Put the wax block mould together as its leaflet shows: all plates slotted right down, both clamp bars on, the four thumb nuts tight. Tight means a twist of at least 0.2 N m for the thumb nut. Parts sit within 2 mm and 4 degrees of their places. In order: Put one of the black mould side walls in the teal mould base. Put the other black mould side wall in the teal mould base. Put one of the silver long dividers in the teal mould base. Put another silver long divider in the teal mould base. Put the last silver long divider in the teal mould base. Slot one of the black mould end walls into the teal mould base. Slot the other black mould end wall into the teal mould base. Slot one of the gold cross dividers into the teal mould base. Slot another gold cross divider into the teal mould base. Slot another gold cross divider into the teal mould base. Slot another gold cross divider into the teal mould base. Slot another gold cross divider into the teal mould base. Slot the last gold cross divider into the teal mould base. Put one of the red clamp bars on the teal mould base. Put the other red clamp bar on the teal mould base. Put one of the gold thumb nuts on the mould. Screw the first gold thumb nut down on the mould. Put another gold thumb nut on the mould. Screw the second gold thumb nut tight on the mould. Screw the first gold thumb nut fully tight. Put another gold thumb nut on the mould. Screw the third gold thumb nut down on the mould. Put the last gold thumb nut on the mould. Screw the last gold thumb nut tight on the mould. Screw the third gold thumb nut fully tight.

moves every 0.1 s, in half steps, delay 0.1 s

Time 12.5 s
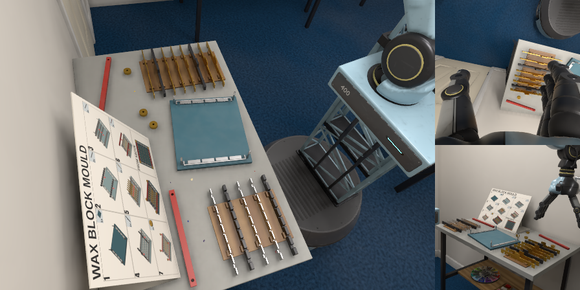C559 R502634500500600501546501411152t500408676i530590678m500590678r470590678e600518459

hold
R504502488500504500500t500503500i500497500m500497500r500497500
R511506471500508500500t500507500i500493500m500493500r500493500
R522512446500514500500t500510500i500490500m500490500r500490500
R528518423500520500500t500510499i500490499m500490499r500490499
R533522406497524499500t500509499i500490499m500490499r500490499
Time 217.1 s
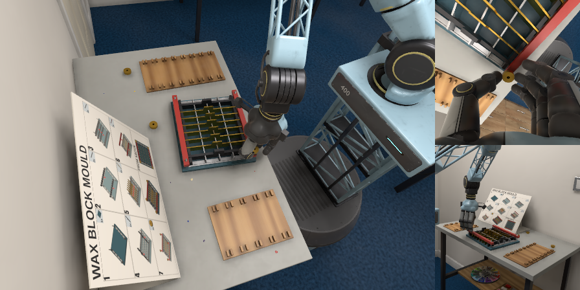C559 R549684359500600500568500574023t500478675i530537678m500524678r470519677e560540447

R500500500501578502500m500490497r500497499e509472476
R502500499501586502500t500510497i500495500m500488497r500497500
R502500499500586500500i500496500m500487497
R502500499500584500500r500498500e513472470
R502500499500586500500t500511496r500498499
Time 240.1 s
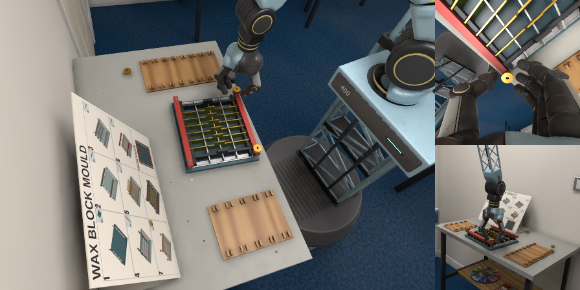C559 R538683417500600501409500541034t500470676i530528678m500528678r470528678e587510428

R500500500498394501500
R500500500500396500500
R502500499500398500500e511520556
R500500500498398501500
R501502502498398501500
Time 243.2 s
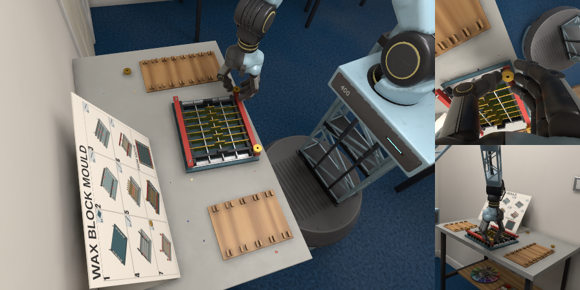C559 R538684417500600500599500483022t500477675i530519677m500522678r470519677e597536479

R502500499500586500500t500512495i500497499m500491497r500497499
R504498499500588500500t500512496e494468464
R504498499500590500500i500499500m500491498r500499500
R504500499499592498500t500511496m500492498
R505500496499592498500e491468456
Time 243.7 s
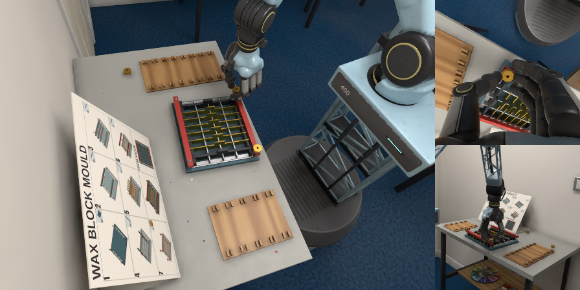C559 R538684417500600500562500421021t500477675i530516676m500522678r470515676e596529470

R506500498500592500500m500493498
R505500496500594500500t500510497i500501500r500501500e492470452
R505500496500594500500
R503500497500596500500m500494498e490474453
R502500495499596498500
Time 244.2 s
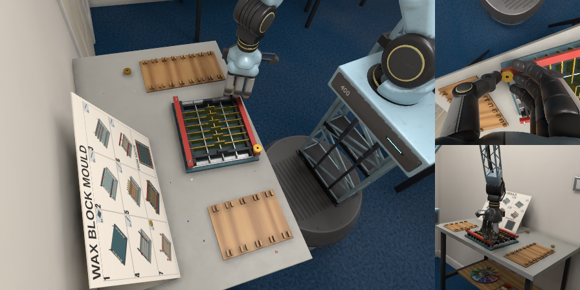C559 R538684418500600500481500402022t500476676i530517676m500521678r470516676e593521458

R502500495499598498500
R502500495500600500500e487476443
R502500493500604500500
R500500494500606500500
R499500496502606499500m500493498e488482447
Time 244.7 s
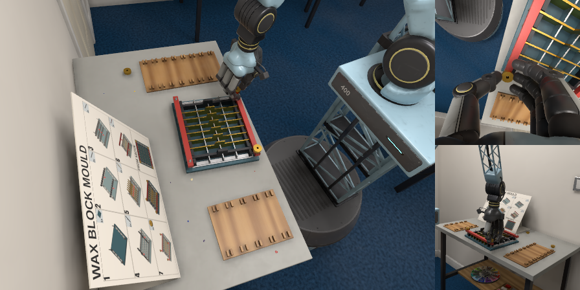C559 R538684417500600500411500455021t500477675i530517676m500521678r470516676e590515444

R499500496500606500500t500509497
R497500499500608500500t500508497
R497500499500610500500m500493498
R497500499502610499500t500507498i500500501
R500500500502610499500e490490453
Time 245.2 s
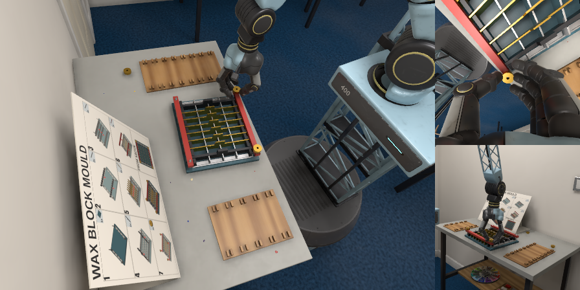C559 R538684417500600500414500550020t500478675i530517676m500522678r470516676e587510430

R500500500500612500500
R500500500500612500500
R500500500502610499500t500506498r500500501
R500500500502610499500t500505499m500493499r500501501e491496455
R500500500500610500500i500501500
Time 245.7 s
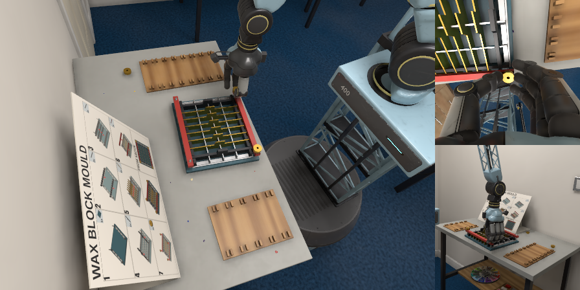C559 R538684417500600500499500600021t500479675i530517677m500522678r470517676e584508417

R502500499500610500500t500504499m500493498
R502502499502608499500t500503499m500494498r500501500
R502502499502608499500t500502499i500501500m500495498e489500457
R502500499502586499500i500502500r500502500
R502500499500542500500
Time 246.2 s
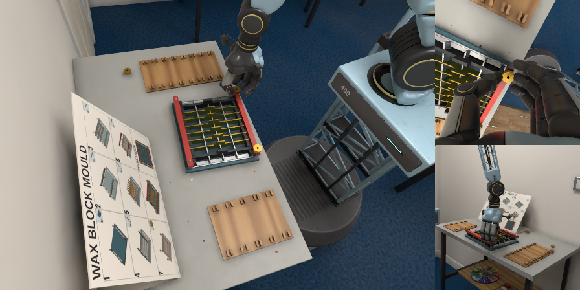C559 R538684417500600500585500552021t500478676i530518677m500522678r470518677e582508406

Rt500504498i500501500m500494498
Rt500505498i500499500m500493498r500499500
hold
Rt500503499m500497499r500499500
Rt500499500i500501500m500500501r500501500
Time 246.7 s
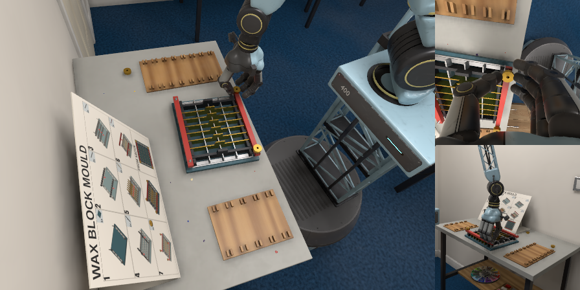C559 R538684417500600500593500536021t500478675i530519677m500522678r470518677e582508405

Rm500501500
Rt500499500i500502500r500502500
R500500500500476500500t500499500i500502500m500501499r500502500
R500500500500434500500t500498500i500503500m500502500r500503500
R500498500500404500500t500494500i500506500m500505500r500506500
R500498500500394500500e511500543
R500498500500392500500i500504501m500503500r500505501
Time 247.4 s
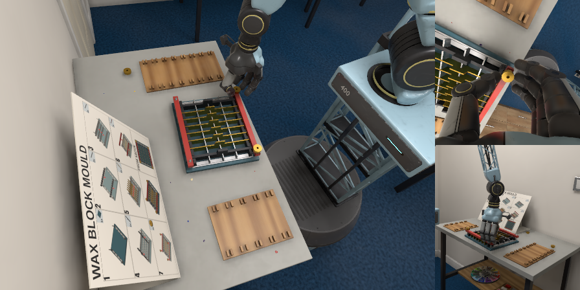C559 R538684417500600500571500571028t500474676i530523677m500525678r470522677e583508408

R501500502498392501500
R500500500498392501500i500502501
R500500500500392500500e508506548
R500500500500394500500
R498500501498394501500
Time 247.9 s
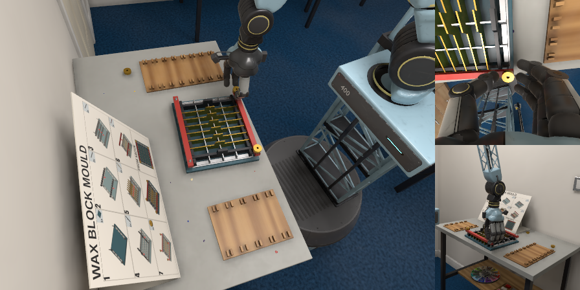C559 R538683417500600501477499597035t500470676i530527678m500528678r470527678e585509420

R500500500497394499500
R500500500500394500500
R500500500500392500500e509512552
R499500498498392501500
R498500501498394501500
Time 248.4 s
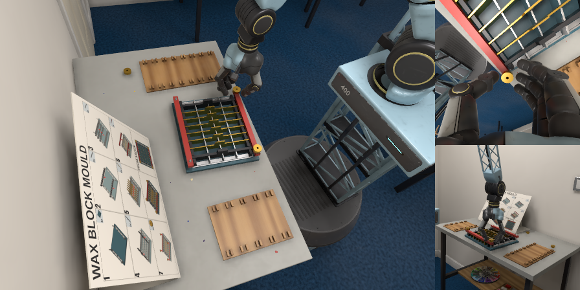C559 R538683417500600501405500532035t500470676i530527678m500528678r470527678e588511432

R500502500500396500500e510518554
R501500497500400500500
R503500501499402498500
R500500500499402498500e511524556
R499500498498402501500
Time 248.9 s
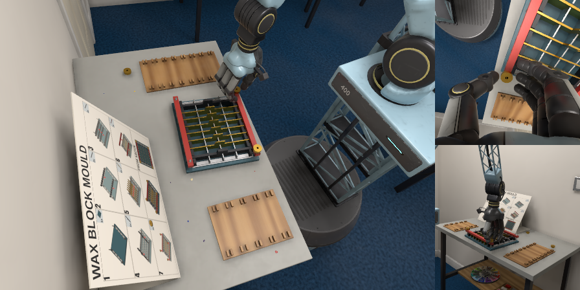C559 R538683417500600500419500441035t500470676i530527678m500528678r470527678e591515446

R500500500498404501500e513526555
R502500499500404500500
R500502500500406500500e509530552
R500500500500408500500
R500500500500410500500e509532550
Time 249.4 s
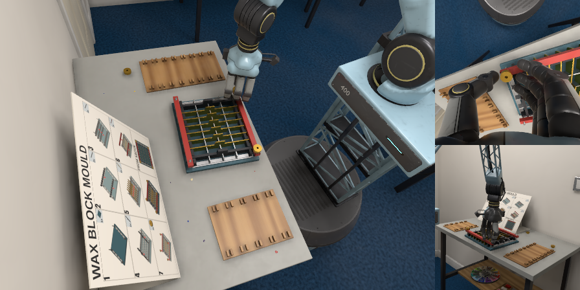C559 R538684417500600500497500400035t500470676i530527678m500528678r470527678e594523461

R500500500500410500500
R500502500498410501500
R500500500498412501500e510532541
R502500499500412500500
R502500499500414500500e507532538
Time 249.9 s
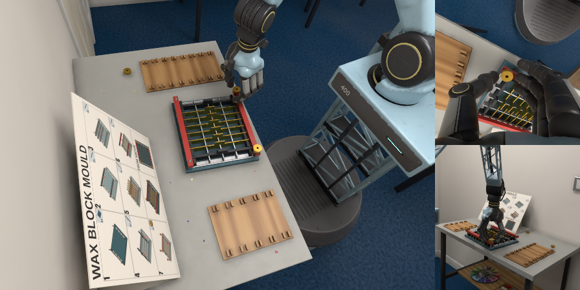C559 R538683417500600500573500431035t500470676i530527678m500528678r470527678e596531473

R500500500500430500500
R500500500500464500500
hold
R499500498
hold
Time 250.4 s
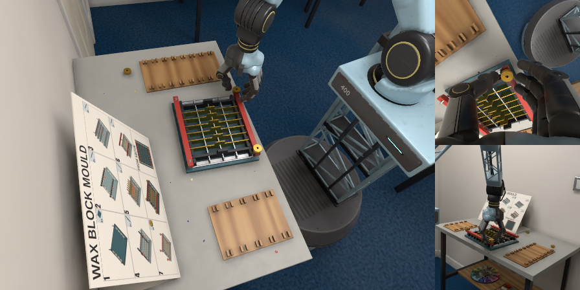C559 R538684417500600500596500474035t500470676i530527678m500528678r470527678e597536479

Rt500503500i500497500m500496500r500497500
Rt500504500i500495500m500494500r500495500
Rt500504500i500495500r500495500
R498500501t500504500i500495500m500494500r500495500
Rt500504500i500496500m500496500
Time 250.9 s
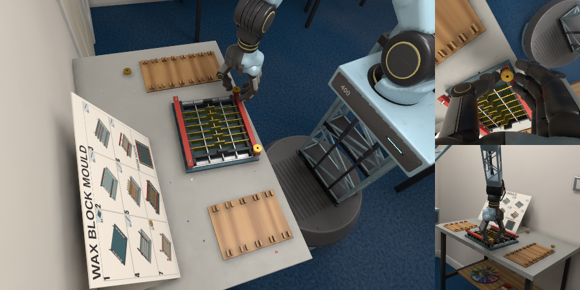C559 R538684417500600500596500473026t500474676i530523678m500523678r470522678e597536478

Rt500501500i500499500m500499500r500499500
Rt500502499i500499499m500498498r500499499
Rt500506498i500497499m500495498r500497499
R500500500500516500500t500510496i500495498m500493497r500495498
R500500500500550500500t500511497m500492498e498482482
R502498499500578500500t500509497i500497499e497474472
